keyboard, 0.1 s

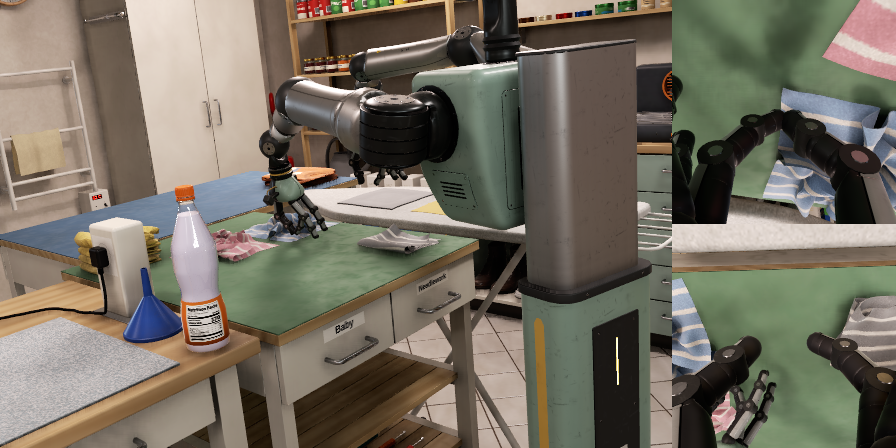R 52 351 1898, -9 99 -10, 76 0 -65, 34, tips 0 -26 145, 23 99 133, 0 25 147, -23 102 129. L -157 450 1835, 9 99 15, -86 0 51, 0, tips 0 6 145, 23 -78 145, 0 -5 148, -23 -78 145. Base. Camera 1347, -2 24 97, 99 10 0

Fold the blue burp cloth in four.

L> thumb 0 12 5 index 0 -10 -4 middle 0 -17 8 ring 0 -8 -5
